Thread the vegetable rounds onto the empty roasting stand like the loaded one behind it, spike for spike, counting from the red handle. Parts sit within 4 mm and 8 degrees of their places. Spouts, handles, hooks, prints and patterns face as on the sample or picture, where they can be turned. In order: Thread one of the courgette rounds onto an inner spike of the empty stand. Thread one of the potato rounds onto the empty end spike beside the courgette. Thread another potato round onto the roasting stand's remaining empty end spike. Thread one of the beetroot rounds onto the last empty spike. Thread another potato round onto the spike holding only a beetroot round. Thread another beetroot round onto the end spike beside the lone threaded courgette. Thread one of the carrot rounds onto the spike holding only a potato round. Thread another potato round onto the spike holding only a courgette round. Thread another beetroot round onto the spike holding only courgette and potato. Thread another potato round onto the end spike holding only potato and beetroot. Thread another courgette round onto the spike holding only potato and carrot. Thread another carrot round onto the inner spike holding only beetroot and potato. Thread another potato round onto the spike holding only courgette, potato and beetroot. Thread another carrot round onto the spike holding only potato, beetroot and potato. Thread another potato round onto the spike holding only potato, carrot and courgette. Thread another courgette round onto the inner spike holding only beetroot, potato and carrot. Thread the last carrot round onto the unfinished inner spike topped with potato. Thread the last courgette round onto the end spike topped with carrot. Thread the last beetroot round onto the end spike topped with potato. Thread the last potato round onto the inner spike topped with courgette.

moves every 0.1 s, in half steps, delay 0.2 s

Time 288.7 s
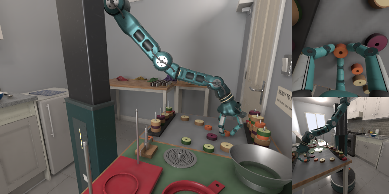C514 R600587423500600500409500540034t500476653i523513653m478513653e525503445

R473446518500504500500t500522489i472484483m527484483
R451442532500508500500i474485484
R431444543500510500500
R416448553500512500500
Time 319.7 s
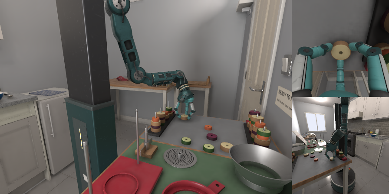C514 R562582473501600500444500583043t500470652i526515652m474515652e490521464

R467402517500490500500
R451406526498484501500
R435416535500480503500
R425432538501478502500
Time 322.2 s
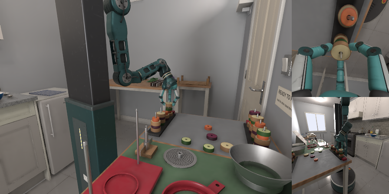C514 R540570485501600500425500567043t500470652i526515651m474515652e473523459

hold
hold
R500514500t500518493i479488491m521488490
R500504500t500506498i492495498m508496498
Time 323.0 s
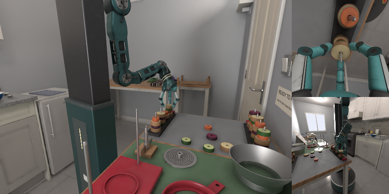C514 R540571485500600500425500567046t500469652i528516652m473515652e473523459

R502482499t500497500i502501500m498501500
R503464495t500498500
R513450478
R525446458500502500500t500499500m498501500
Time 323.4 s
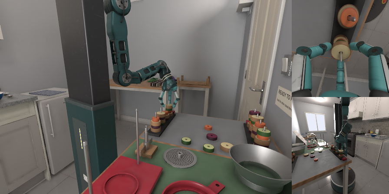C514 R540568484500600500425500567051t500466652i529517652m471517652e474523459

R537460432t500499500i501501500
R544480413498502501500
R543500400498502501500t500499500
R538512397499504498500
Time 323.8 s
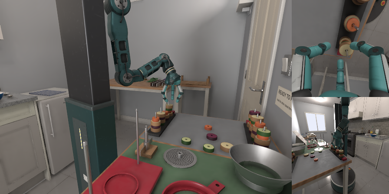C514 R547559472500600500426500567054t500465652i531518652m469518652e476523459

R529520396
R521524395499502498500
R513528395499502498500
R505530395
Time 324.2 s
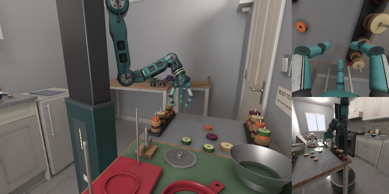C514 R553562453500600500427500569055t500464652i531518652m469518652e477523458

R498532396499504498500
R493534396
R485536397
R480538399497502500500
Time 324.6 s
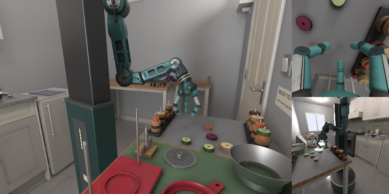C514 R554568431500600501429500570055t500464652i531518652m469518652e478523456

R477542412
R477544427500502500500
R484540453500502500500
R492534478
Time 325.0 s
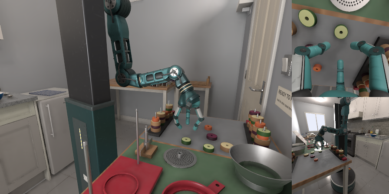C514 R550576411500600500430500571055t500464652i531518652m469518652e478523453

R498520494
hold
hold
R500516503t500502500i499499500m502499500
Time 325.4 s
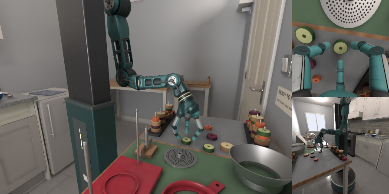C514 R548582407500600500430500572055t500464652i531518652m469518652e479523453

R500530503t500504500i497498500m504498500
R498528501
R500514500t500504500i497498500m504498500
Rt500504500i497498500m504498500
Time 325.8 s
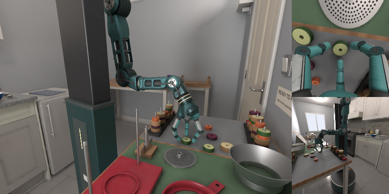C514 R548586407500600500430500572051t500466652i530517652m471517652e479523453

Rt500504500m504498500
Rt500504500i497498500m504498500
Rt500504500i497498500m504498500
Rt500504500m504498500
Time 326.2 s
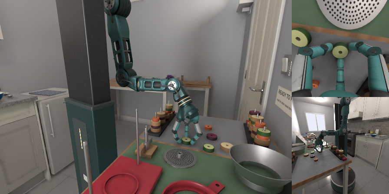C514 R548587407500600500430500572042t500471652i526515652m475514652e479523453

R500496500t500501500i500500501m501499500
R500480503t500504498i495497498m506496497
R498462510t500508497i489494496m511493495
R490446535t500509497i488493495m512493495
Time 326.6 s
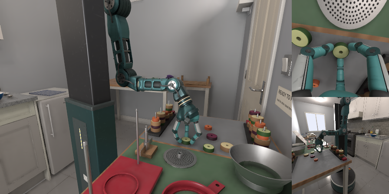C514 R548585407500600500430500572039t500473652i526515653m477513653e478523453

R483436560t500506498i491495497m509495497
R476434583t500507497m509495496
R474440593t500508497i490494496m511494495
R474446599t500509497i488493495m512493495
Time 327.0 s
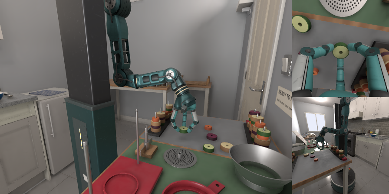C514 R545573418501600500430501572037t500474652i524514652m478513652e472523457

R472450600
R472452603m513493495
R472456603
R473458604
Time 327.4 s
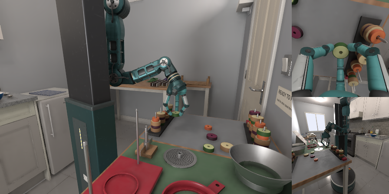C514 R539562438501600499430501572036t500474652i524514652m478513652e463523458

R473462604501500502500
R475474597
R479486586
R485504560
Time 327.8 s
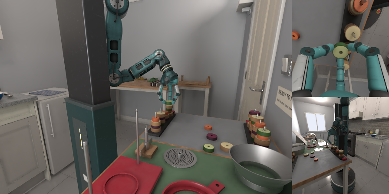C514 R533554459501600499430501572036t500474652i524514652m478513652e463523455

R493518532
R496516511
hold
hold
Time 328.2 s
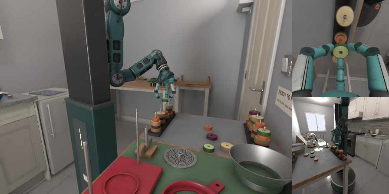C514 R531556468500600500430500572036t500474652i524514652m478513652e464523454

hold
R502510499
R503520500
R502524499
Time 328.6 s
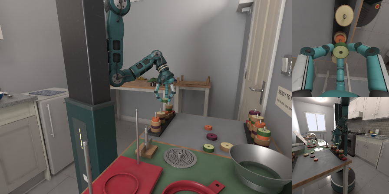C514 R531557467500600500430500572036t500474652i524514652m478513652e464523454

R500522500
R500520500
R500524500
R500520500
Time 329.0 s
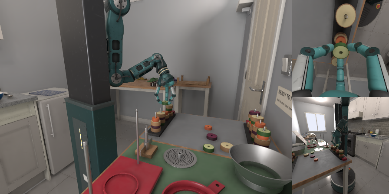C514 R532561467500600500430500572036t500474652i524514651m478513652e462523453

hold
hold
hold
R500518500
R500532500
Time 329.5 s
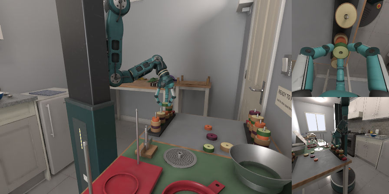C514 R532563467500600500430500572036t500474652i524514651m478513652e462523453

R500546500
R500552500
R500548500
R500538500
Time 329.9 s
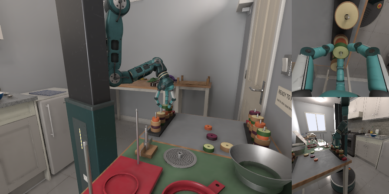C514 R532568467500600500430500572036t500474652i524514651m478513652e461523452

hold
R498518501
R498518501
hold
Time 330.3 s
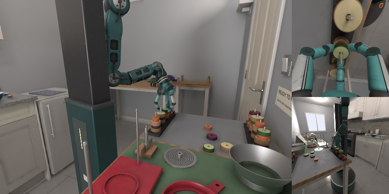C514 R532572467501600500430501572035t500475651i524514651m478513652e460523452

Rt500506497i491495497m509495496
R498510501t500502499i497498499m503498499
R498504501t500499500i500500501m499500500
R500502500i501501500
Rt500498500i501501500m499501500
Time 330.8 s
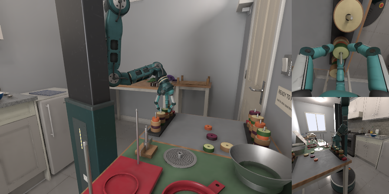C514 R532572467500600500430500572038t500473651i525514651m477513651e460523452

R498502501t500498500i502501500m498501500
R498496501t500496500i503502500m497502500
R502482499m496502500
R509468495i501500500
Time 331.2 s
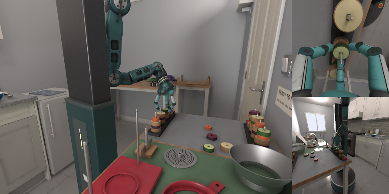C514 R532572467500600500430500572041t500471651i526515651m476514651e460523452

R530466485500502500500t500498501m497502501
R552474474500506500500t500498501i500500501
R575490462500508500500t500498501
R590504455500508500500i501501501
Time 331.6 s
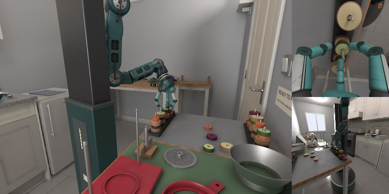C514 R535566465500600500431500572048t500468652i528516651m472516652e465523455

R596516452498508501500t500499500
R595522451499508498500
R595526451499510498500
R593528452499510498500
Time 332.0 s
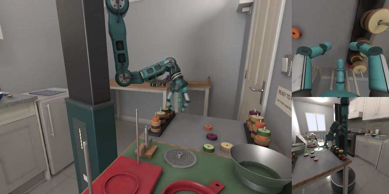C514 R554568456499600500435499576050t500467652i529517652m471516652e481523459

R592532453499508498500
R590534455499508498500
R581534460499508498500
R568534466499506498500
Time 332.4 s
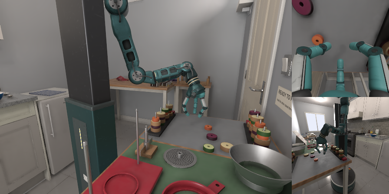C514 R573574446499600500440499580050t500466652i529517652m471516652e499519458

R541532478500504497500
R521528490
R504518499
hold
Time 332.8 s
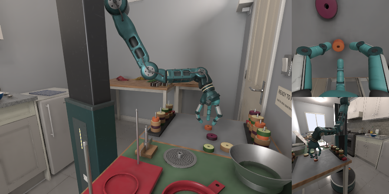C514 R585581440499600500444499583050t500466652i529517652m471516652e510514456

hold
hold
R500514500t500503500i498499500m502499500
R500526500t500505500i496498500m504498500
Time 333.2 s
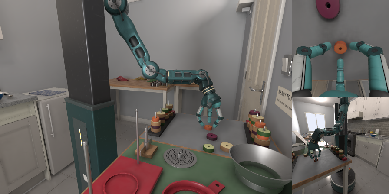C514 R585582440500600500444500583050t500466652i529517652m471516652e510514456

R500524500
R500514500t500505500i496498500m504498500
Rt500505500i496498500m504498500
Rt500505500m504498500
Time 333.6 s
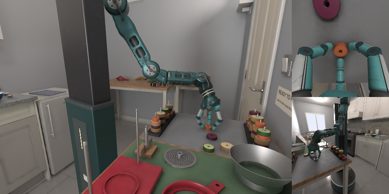C514 R585586440500600500444500583042t500471652i526515652m475515652e511514456

Rt500505500i496498500m504498500
Rt500505500i496498500m504498500
Rt500500499i501500500m502499500
R498498501t500508496i490494495m511494495
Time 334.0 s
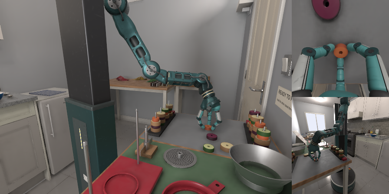C514 R585587440500600500444500583033t500477653i523513653m478513653e511514456

R497482500t500516492i480488489m521488488
R493460501498502501500t500523489i472484483m528484482
R470440505498504501500t500521490m527485483
R444430511500508500500
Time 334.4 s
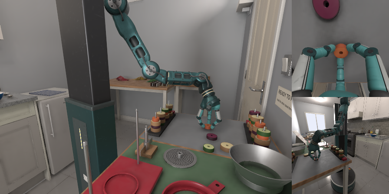C514 R585583440500600500444500583030t500478651i521512651m480511652e509514456

R418434515500510500500
R405440515500512500500
R398450516501514502500
R396454517501514502500
